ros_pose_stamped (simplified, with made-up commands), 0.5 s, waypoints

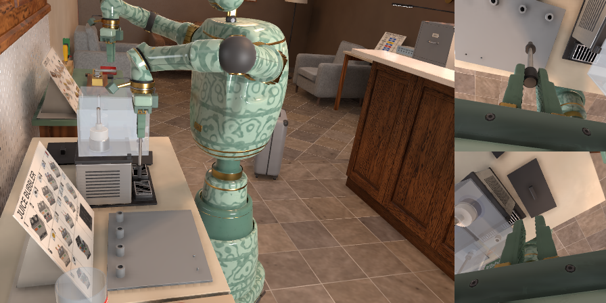R 363 -378 432, 0 0 -100, -57 -82 0, 15. L 437 194 336, 1 1 -100, -26 -97 -1, 16. Base. Camera 815 1262 762, -50 -78 -38, -86 50 10
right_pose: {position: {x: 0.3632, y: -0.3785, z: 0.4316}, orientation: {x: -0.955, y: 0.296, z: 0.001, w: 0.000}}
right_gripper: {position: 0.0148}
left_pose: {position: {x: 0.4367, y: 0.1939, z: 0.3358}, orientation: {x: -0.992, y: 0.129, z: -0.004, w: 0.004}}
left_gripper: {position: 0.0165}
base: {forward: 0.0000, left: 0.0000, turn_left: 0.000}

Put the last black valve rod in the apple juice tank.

right_pose: {position: {x: 0.3632, y: -0.3787, z: 0.4316}, orientation: {x: -0.955, y: 0.296, z: 0.001, w: 0.000}}
left_pose: {position: {x: 0.3410, y: 0.0776, z: 0.4595}, orientation: {x: -0.992, y: 0.129, z: 0.001, w: 0.000}}
left_gripper: {position: 0.0005}
base: {forward: 0.0002, left: 0.0001, turn_left: 0.000}
